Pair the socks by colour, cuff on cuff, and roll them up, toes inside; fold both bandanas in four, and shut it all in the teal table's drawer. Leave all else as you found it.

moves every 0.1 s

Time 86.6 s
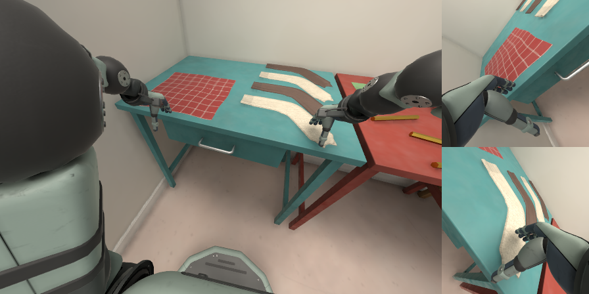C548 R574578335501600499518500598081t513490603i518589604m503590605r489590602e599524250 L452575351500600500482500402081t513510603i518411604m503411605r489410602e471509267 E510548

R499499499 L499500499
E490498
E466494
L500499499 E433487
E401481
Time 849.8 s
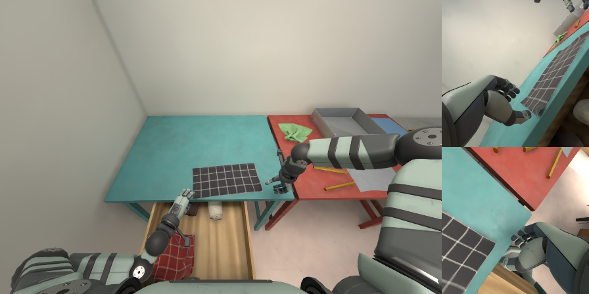C548 R558655328443582510581558493040t512513604i518566605m503566605r489566602e594551291 L465660316520577560475563427039t512487604i518435605m503435605r489434602e390619254 E500548

R498494504500483495500 L503498501499503500500
R498493505500484495500 L503498501499503501500
R498493505500484495500 L502498500498503501500
R498494504500483495500 L502498501498503501500
R498494504500483495500 L503499501498504501500
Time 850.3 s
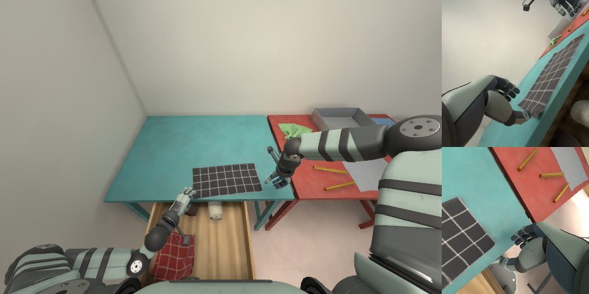C548 R557652330450586494585551517040t512513604i518566605m503566605r489566602e587547293 L466660317521579557471561426040t512487604i518435605m503435605r489434602e388616256 E500548

R498494505501484495500 L503498501498504501500
R498494505501484495500 L503498500498503501500
R498494504500483495500 L503498500498503501500
R497494504500484495500 L503499500498503500500
R496496505502484496500 L504498501498504501500
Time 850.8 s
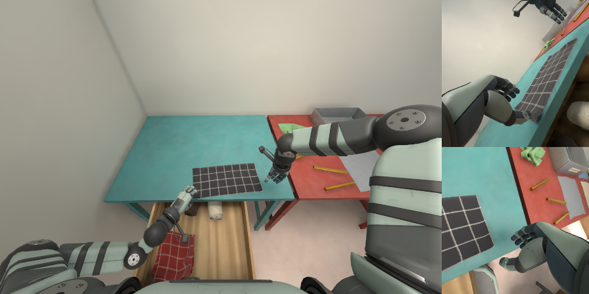C548 R556649333464591479579542546040t512513604i518566605m503566605r489566602e580543295 L468659318524582552465557426040t512487604i518435605m503435605r489434602e386613257 E500548

R495498505504483498500 L505499502498505502500
R494499504504483498500 L506498502498505502500
R494500504504483498500 L506498501498505502500
R493500505504483498500 L506498501498505501500
R494499505504483498500 L506499501497505501500
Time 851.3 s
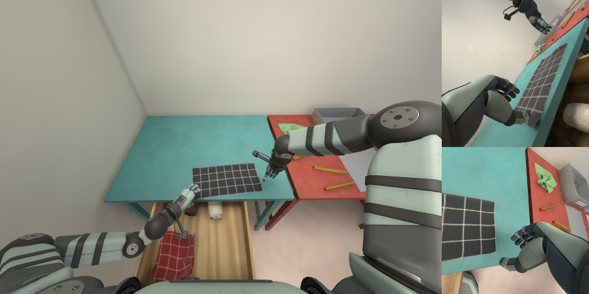C548 R553649336474593476563536569040t512513604i518566605m503566605r489566602e577541296 L471659319526585546457553427040t512487604i518435605m503435605r489434602e385609260 E500548

R494499504504483498500 L506499501497505502500
R494499504504483498500 L506498501498505502500
R494499505504484497500 L506498501498505502500
R494499505504484498500 L506498502498505502500
R494499505504483498500 L506499502498505502500
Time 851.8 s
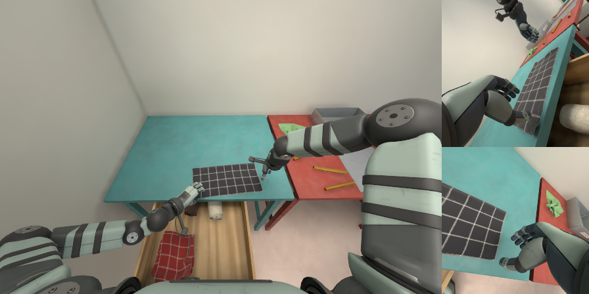C548 R550649339486596476539528588040t512513604i518566605m503566605r489566602e575541296 L474658320527588540449548429040t512487604i518435605m503435605r489434602e385605263 E500548

R495499505505483498500e502502501 L506499501497505502500
R495499504505483498500e503503501 L506498501497505502500
R495500503504485498500 L506498501498504501500
R497500501502491499500 L504499500499503501500
hold
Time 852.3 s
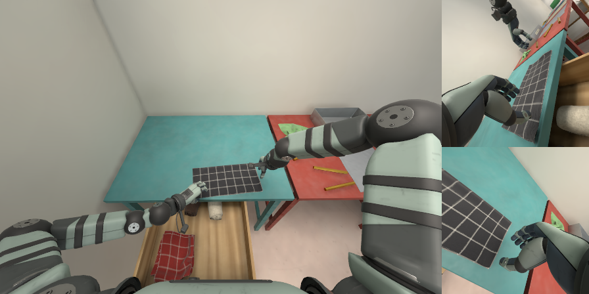C548 R547649342495598480513520597040t512513604i518566605m503566605r489566602e576541296 L477658321527590533441543431040t512487604i518435605m503435605r489434602e385602266 E500548

L500499499500500500500
R500499499500500500500
R500499499500499500500
R498499501502493499500 L503499500499502501500
R495500504503486498500 L505499502498504502500
R492501505504483499500 L507500503498506502500e503498508
